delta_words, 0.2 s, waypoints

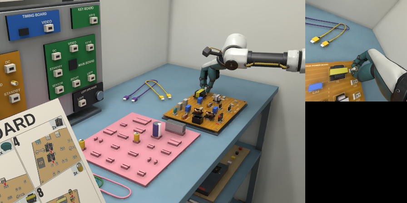R 228 448 1186, -9 100 -3, -37 -1 93, 6, tips 15 35 124, 24 55 125, 6 58 125, -10 42 56, -22 41 51. Base. Camera 489, 1 40 92, 100 -3 0

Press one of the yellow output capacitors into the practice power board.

R right 0 open 2t500498500i500503500m501502500r500500500l501499500 B500500500
